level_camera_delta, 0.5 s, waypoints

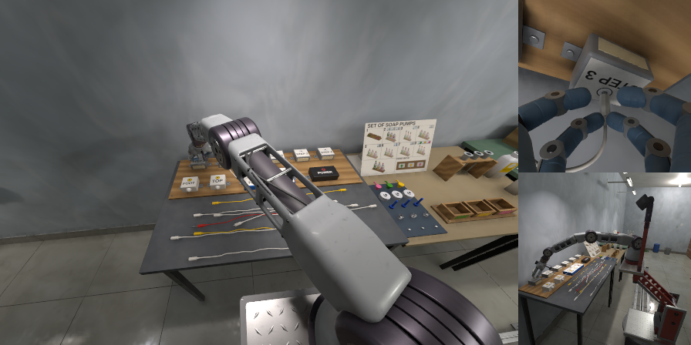R -333 607 746, -30 86 40, -81 -1 -58, 22, tips 18 -19 131, 18 19 130, -18 9 145, -18 -8 145. Base. Head -6 45. Camera 692, 0 70 71, 100 0 0

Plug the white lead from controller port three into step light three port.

R500520498498501500501t500500500i500501500m500488495r500513494 B500500500 E500500
